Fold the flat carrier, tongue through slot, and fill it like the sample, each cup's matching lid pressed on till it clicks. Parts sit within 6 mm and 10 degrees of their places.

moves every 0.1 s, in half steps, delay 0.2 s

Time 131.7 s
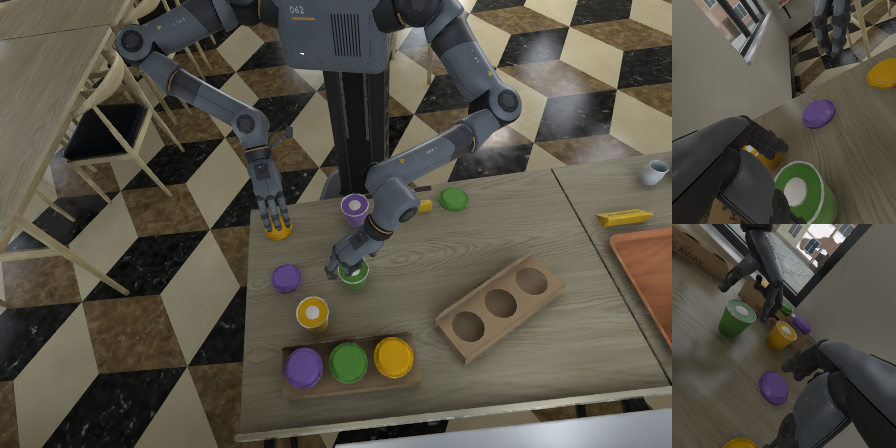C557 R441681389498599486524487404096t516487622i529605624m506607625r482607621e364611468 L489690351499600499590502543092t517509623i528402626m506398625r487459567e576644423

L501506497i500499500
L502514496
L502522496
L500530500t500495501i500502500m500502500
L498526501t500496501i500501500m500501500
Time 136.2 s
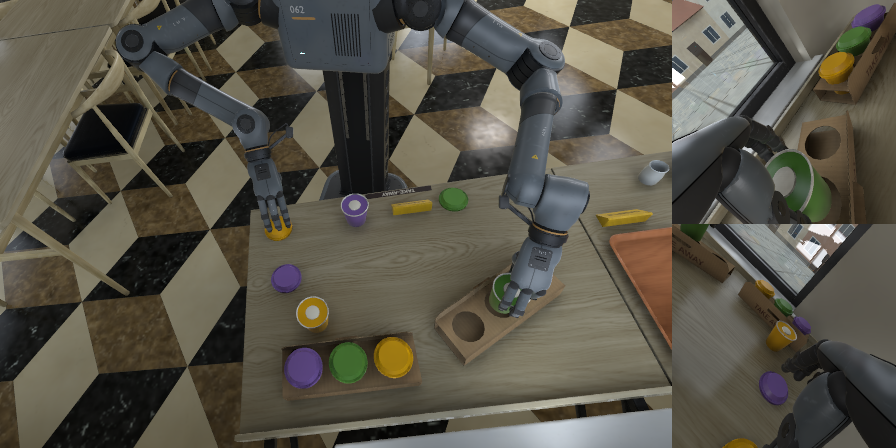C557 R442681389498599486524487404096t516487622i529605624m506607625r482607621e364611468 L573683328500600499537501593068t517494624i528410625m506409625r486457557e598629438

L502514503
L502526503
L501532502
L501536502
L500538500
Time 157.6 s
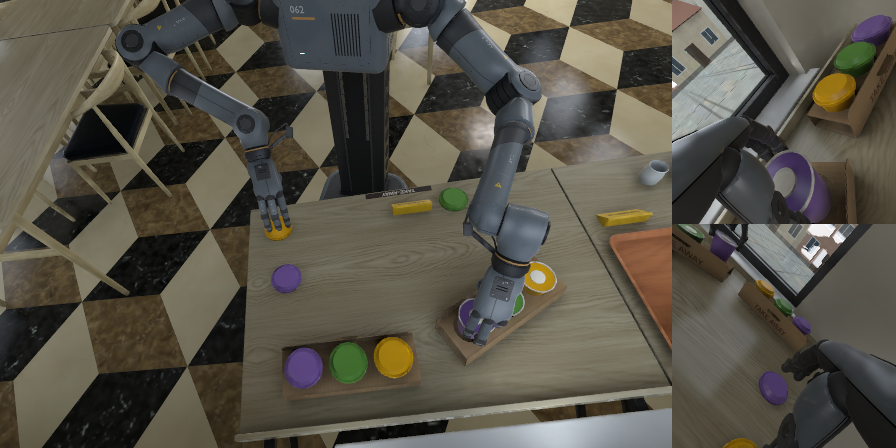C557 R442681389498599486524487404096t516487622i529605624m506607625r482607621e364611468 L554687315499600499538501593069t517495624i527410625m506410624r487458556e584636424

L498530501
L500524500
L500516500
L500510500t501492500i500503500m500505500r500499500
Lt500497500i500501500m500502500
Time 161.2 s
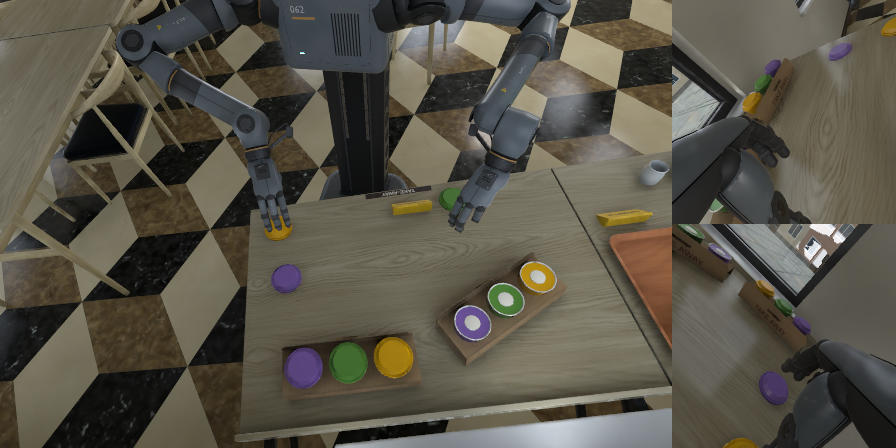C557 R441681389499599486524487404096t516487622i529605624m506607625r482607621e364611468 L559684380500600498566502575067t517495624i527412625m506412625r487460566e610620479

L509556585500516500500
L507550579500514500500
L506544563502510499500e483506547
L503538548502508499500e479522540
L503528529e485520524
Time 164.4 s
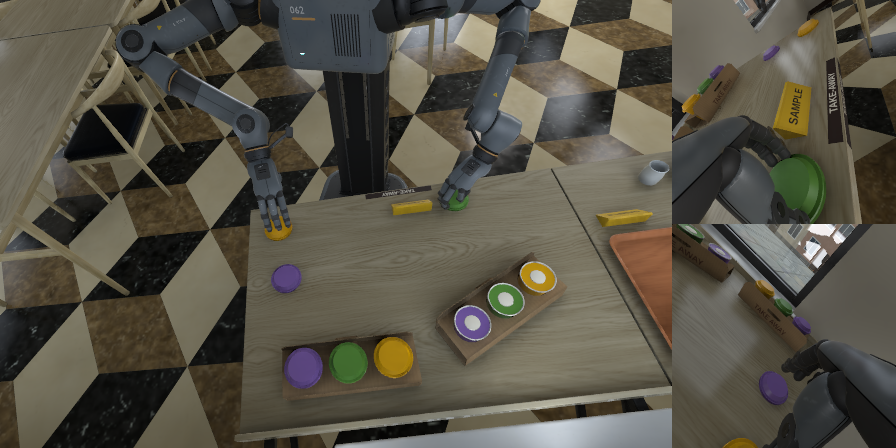C557 R441681389498599486524487404096t516487622i529605624m506607625r482607621e364611468 L562710412499600500579501561061t517491623i527415625m506411625r487460561e603624502

L501470487
L504450473r500499498
L506434455
L508424440500498500500
L511420433r500498499
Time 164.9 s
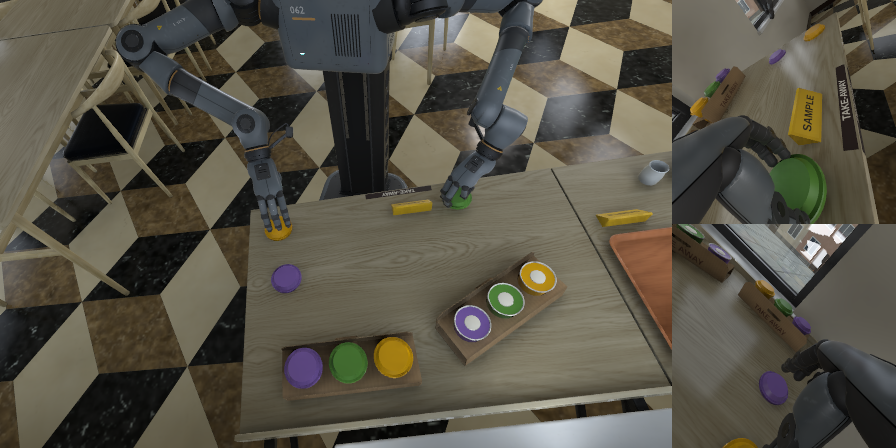C557 R442681389498599486524487404096t516487622i529605624m506607625r482607621e364611468 L563703408499600500579501561061t517491624i527415625m506411625r487459558e604622501

L511420433
L511420433
L509424431
L511434423e514484431
L513450415500498500500e512480420
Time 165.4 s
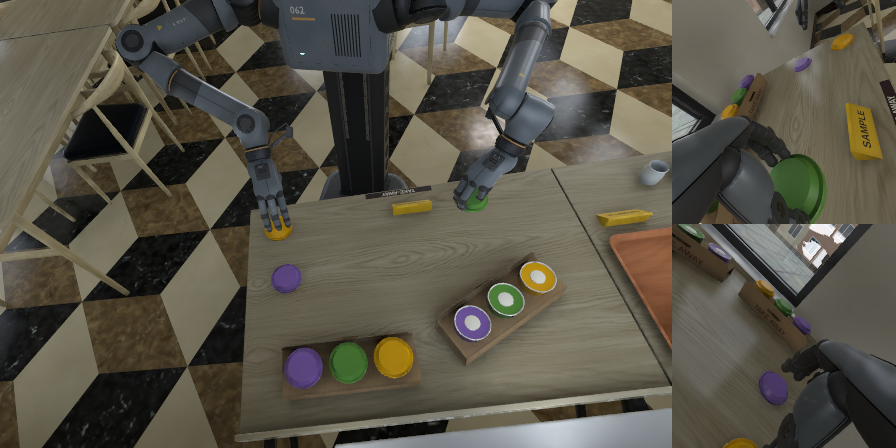C557 R442681389498599486524487404096t516487622i529605624m506607625r482607621e364611468 L565681390499600499579501562061t517491624i527415625m506411625r486457556e608620490

L513472405e507480409
L513492400e499484402
L515500396498500501500e492488402
L515504396e483500403
L515510396498498501500
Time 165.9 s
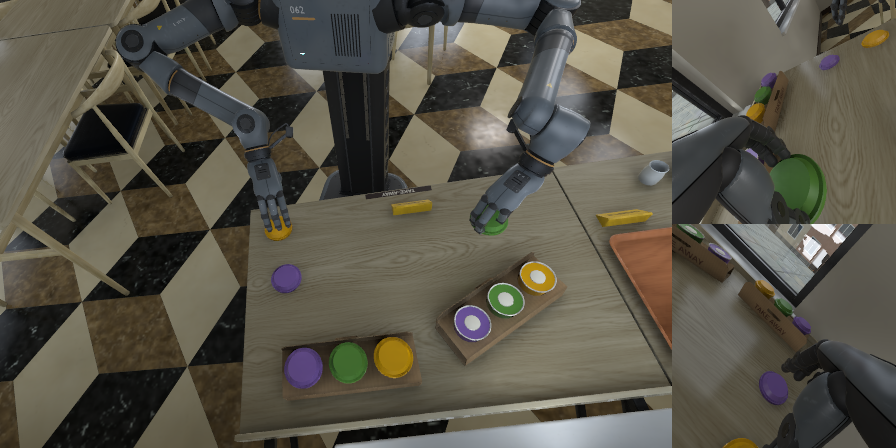C557 R442681389498599486524487404096t516487622i529605624m506607625r482607621e364611468 L569672365499600500578501562061t517491624i527415625m506411625r486457556e610616467

L513516397
L512520403
L511518411
L507520428
L502522446
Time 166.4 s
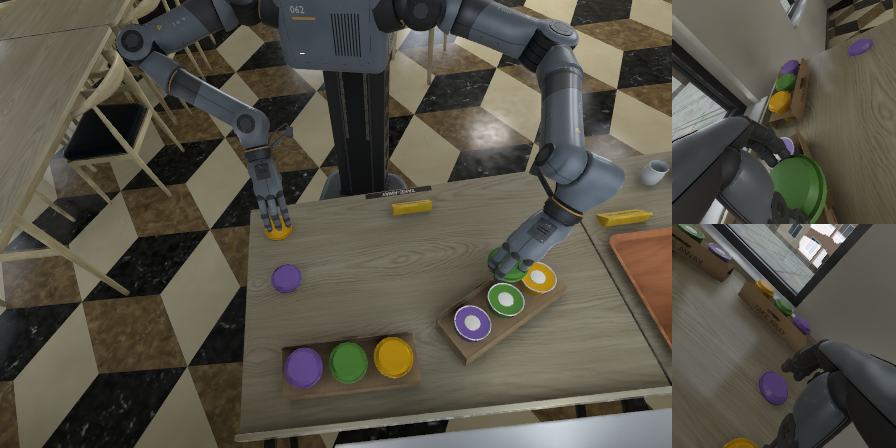C557 R442681389498599486524487404096t516487622i529605624m506607625r482607621e364611468 L573675338498600500577502563061t517491624i527415625m506411625r486457556e603621442

L501522466
L501516483
L498510494
hold
hold
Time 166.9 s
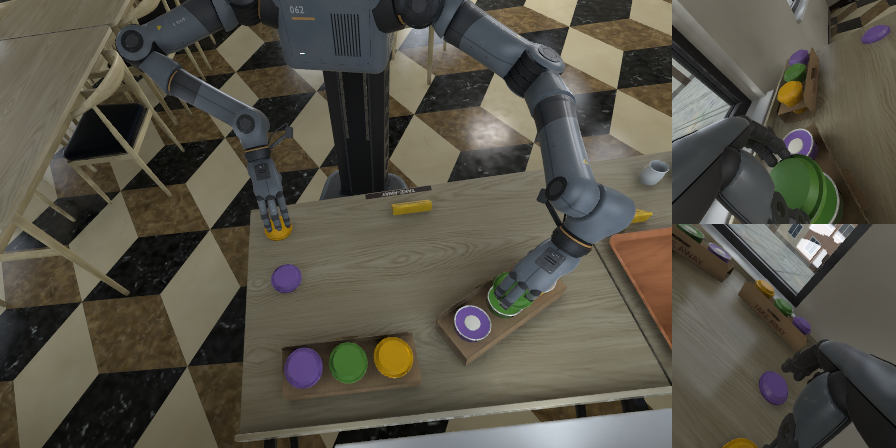C557 R441681389498599486524487404096t516487622i529605624m506607625r482607621e364611468 L574680328498600500578502563061t517491624i527415625m506411625r486457556e593626429

hold
L500506500
L498514501499500498500
L498526501
L498532501
L498534501
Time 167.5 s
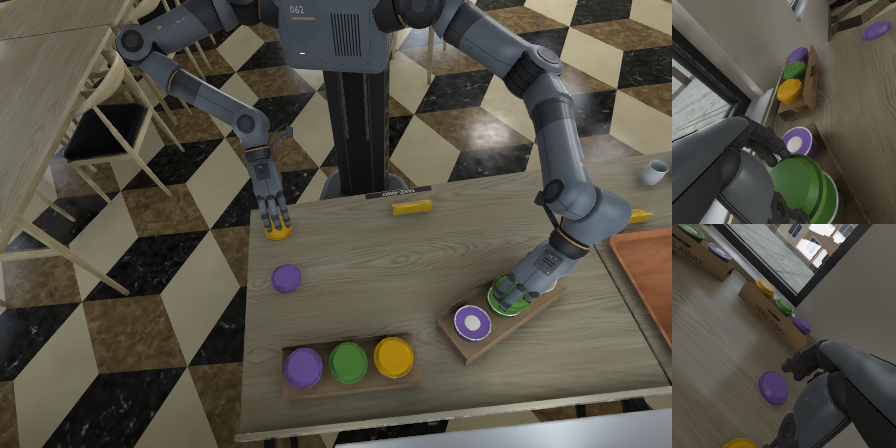C557 R442681389498599486524487404096t516487622i529605624m506607625r482607621e364611468 L574682328499600499578501563061t517491624i527415625m506411625r486457556e593627429

L500532500
L500528500
L500520500
L500512500
L500510500
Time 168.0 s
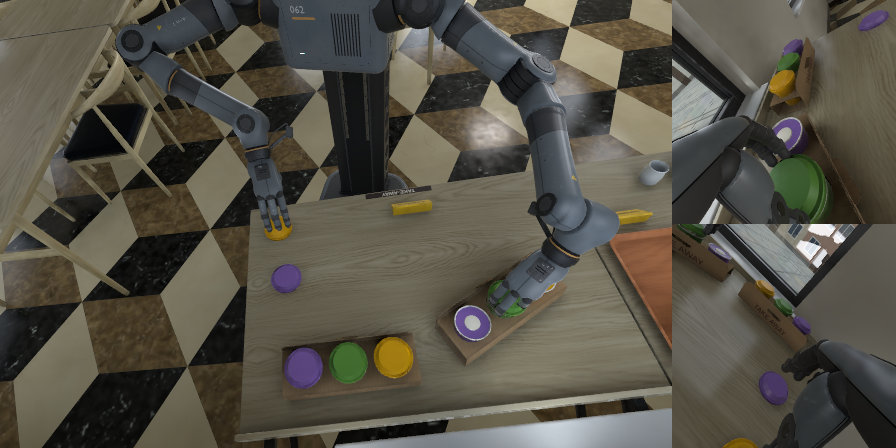C557 R442681389498599486524487404096t516487622i529605624m506607625r482607621e364611468 L574690328499600499578501563061t517491624i527415625m506411625r486457556e591630429

L500510500
L500512500
L501516502
L501520502t501491500i500503500m500507500
L503524501t500494500m500506500r500501502
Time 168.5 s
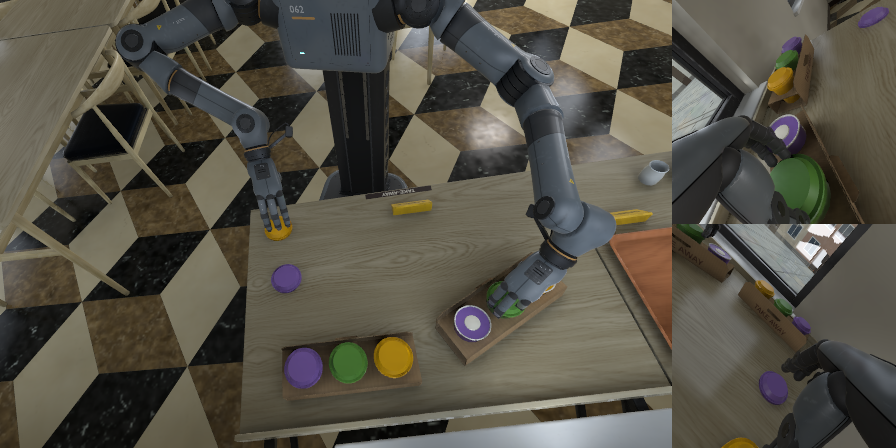C557 R441681389499599486524487404096t516487622i529605624m506607625r482607621e364611468 L574692328499600498578502563061t517491624i527415625m506412625r486457556e590632428

L503526501
L503528501
L503524501t500492500i500502500m500505499r500501502
L503516501
L503508501503500501500
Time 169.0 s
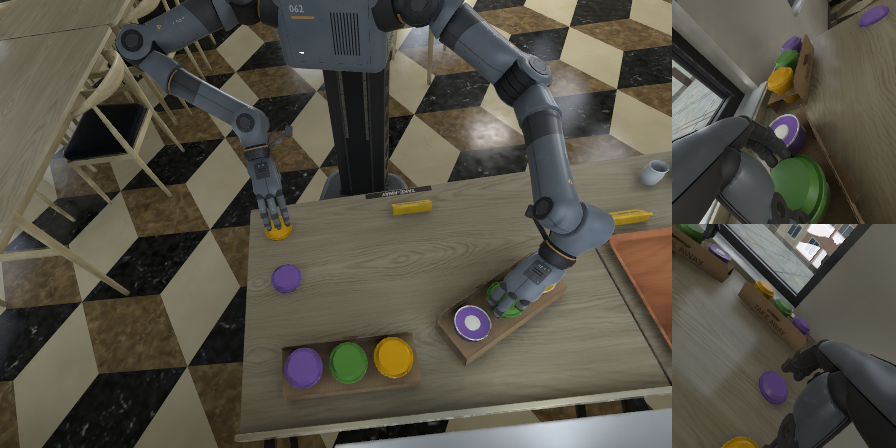C557 R441681390499599486524487404096t516487622i529605624m506607625r482607621e364611468 L574692328499600498577502563061t517492623i527416625m506412625r487458558e590632428

L503506501
hold
hold
R483494497t500503501i500497501m500498500r500497500 L501504502t500495500m500504500
R465488494503498501500t500505502i500495501m500495500r500495500 L501502502t500498500i500501500m500501500
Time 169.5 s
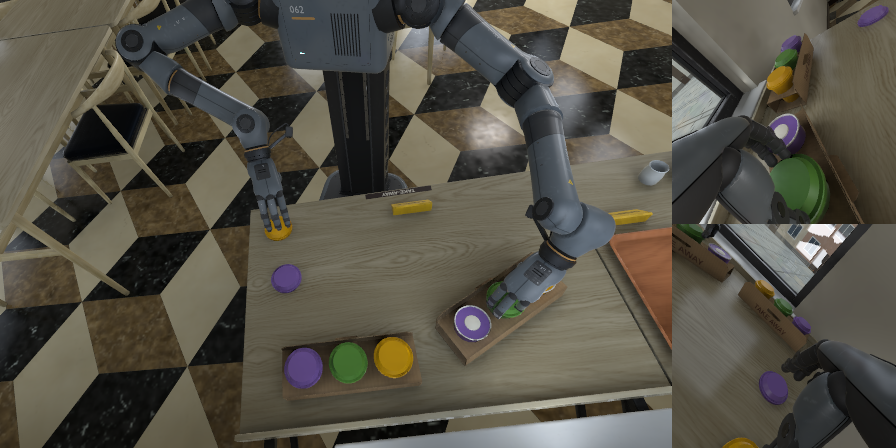C557 R441681389498599486524487404096t516487622i529605624m506607625r482607621e364611468 L574692328500600499577501563061t517491623i527415625m506412625r487459560e590632428

R441482491504494499500 L501500502t500501500i500499500m500499500
R424476491504494499500t500505501i500498500m500496500r500496500 L501498502t500502500i500499500m500499500
R408472489504494499500t500502501i500504499m500501500r500497500 L498490501t500503500i500498500m500498500
R403472488504494499500t500506501i500503499m500499500 L492482503t500503500i500497500m500497500
R400478487504492499500t500501500i500503499m500501500 L473474513t500504500i500497500m500498500r500500502
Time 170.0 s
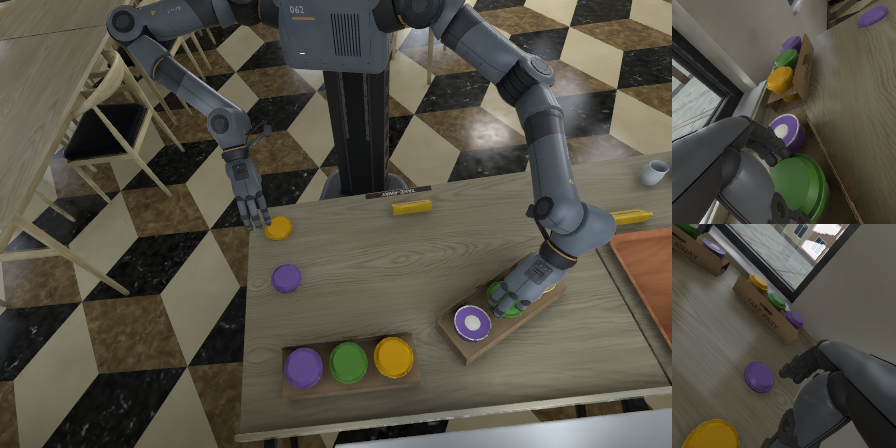C557 R428676387499599489528490404090t517492623i528596627m506602625r483601621e361603475 L574692328499600499577501563064t517492623i527414625m506410625r487459560e590632428

R398486488504492499500t500502501i500501500m500498500r500499500 L450472526500502500500m500501500r500501504e525486527
R398494488504494499500t500506502i500498501m500497500 L426478537500504500500i500499500r500501505e526490531
R398498488504494499500t500510502i500495501m500496500 L412486544500504500500i500499500r500501504e522494529
R398504488506492501500m500497500 L406490546501504502500r500500503e516496523
R397508487506492501500t500494498i500504498m500500499 L406490546501506502500
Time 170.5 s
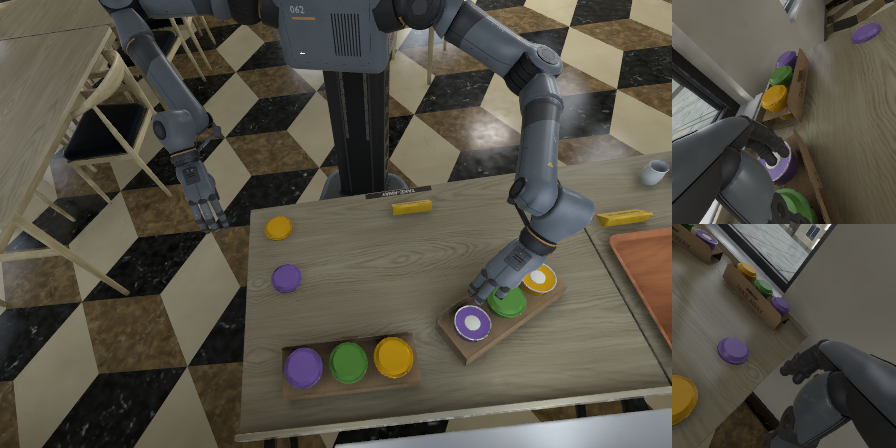C557 R401672384500600493534493406084t517499625i528598626m506600625r483599621e359591485 L562686334500600499578501562070t517496623i527411625m506410625r487460564e595629433

R398514488506494501500t500492499m500500499 L406492546
R402516491506494501500t500499500i501506499m500499500 L406492546500504500500r500500501
R415516492506494501500t500496499i500501499m500501501 L406490546500506500500
R431514493503494501500i500502499e501514480 L406490546501506502500
R448510494503494501500i500503498m500501500 L405492544501504502500
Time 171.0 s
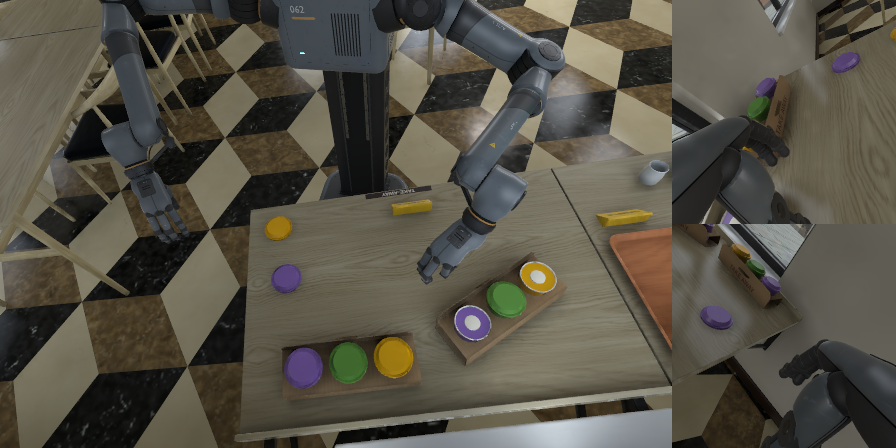C557 R374675381500600497540497408082t517499625i528596626m506598624r483599621e360587483 L536684346500600499581501559070t517497623i527410625m506410625r487460566e598629438

R465504494 L406498546501504502500
R482502498 L406498546498506501500
R493502500500500500500 L406498546498506501500
R500500500 L406500546
L406500546500504500500
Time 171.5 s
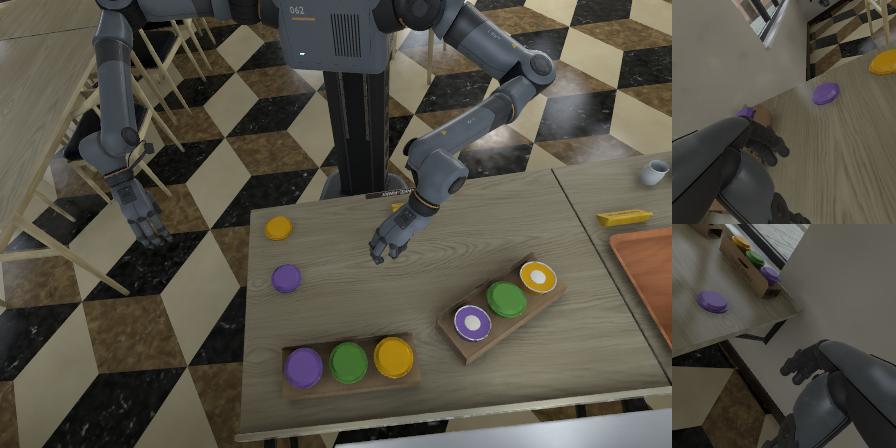C557 R364677380500600499543499410088t517494624i528599625m506599625r483599621e360590480 L511682358499600499584501555070t517497623i527410625m506410625r487460567e594634436

L406500546501506502500
L406500546501506502500
L407510545500504500500
L407520545500504500500
L409530544500504500500
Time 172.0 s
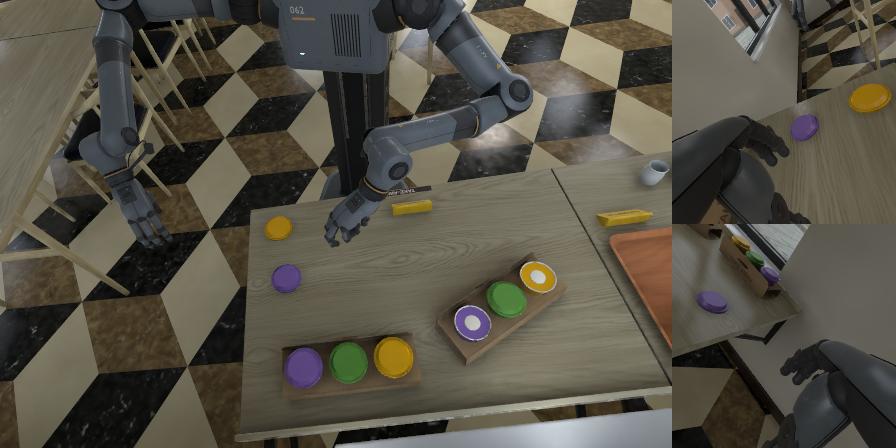C557 R364677380501600499543499410088t517494624i528599624m506599625r483599621e360590480 L485683370499600499586501551070t517497623i527410625m506410625r487460567e584643430

L411534543500506500500
L412538542
L412536542499504503500
L412536544499504503500
L412536544498506501500
